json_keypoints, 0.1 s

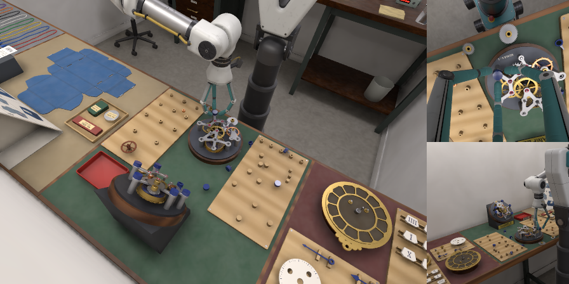R 275 -80 941, 0 1 -100, 78 62 0, 26, tips 0 -19 200, 17 10 200, -17 10 200. Camera 827 175 1547, -56 -25 -79, -50 86 8
{"arm": {"points": [274.4, -80.7, 1061.3, 256.5, -94.4, 941.2, 292.6, -65.7, 941.4], "thumb": [0.0, -19.1, 199.8], "index": [17.4, 10.3, 199.7], "middle": [-16.6, 9.6, 199.7]}}

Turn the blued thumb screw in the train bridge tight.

{"arm": {"points": [274.9, -80.0, 1059.4, 268.7, -100.4, 939.5, 280.7, -60.1, 939.4], "thumb": [0.0, -16.1, 199.8], "index": [14.4, 8.3, 199.7], "middle": [-13.6, 7.6, 199.7]}}
